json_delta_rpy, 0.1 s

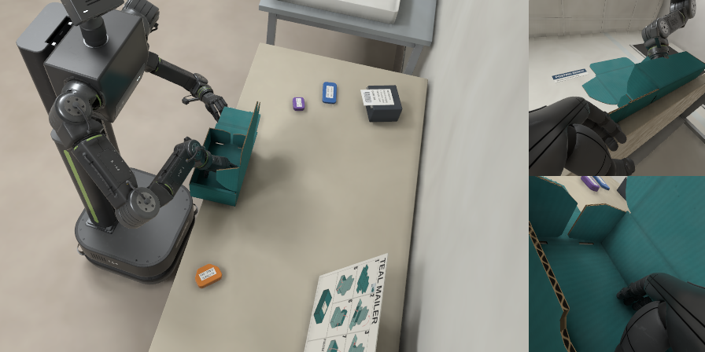R 412 -1 813, 2 1 -100, 85 53 3, 81, tips 13 -10 103, 18 88 105, 3 89 105, -11 90 102, -24 88 86. L 304 261 752, 68 -56 -47, -36 30 -88, 18, tips 12 -24 105, 18 -55 106, 3 -55 105, -10 -55 102, -23 -56 92. Base. Camera 794 -928 2373, -13 52 -84, 95 32 6

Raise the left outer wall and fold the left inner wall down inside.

{"right": {"grip": 0.88, "thumb": {"thumb_x": 0.2, "thumb_y": 1.0, "thumb_z": 0.2}}, "left": {"position": {"x": -0.5, "y": 1.5, "z": 14.2}, "rotation": {"roll": 0.5, "pitch": 0.4, "yaw": -0.7}, "grip": 0.25, "thumb": {"thumb_x": 1.1, "thumb_y": -3.8, "thumb_z": 0.0}, "index": {"index_x": 0.0, "index_y": 3.6, "index_z": -1.0}, "middle": {"middle_x": 0.0, "middle_y": 3.8, "middle_z": -1.2}, "ring": {"ring_x": -1.0, "ring_y": 3.9, "ring_z": 0.0}, "little": {"little_x": 0.0, "little_y": 2.9, "little_z": 0.0}}}
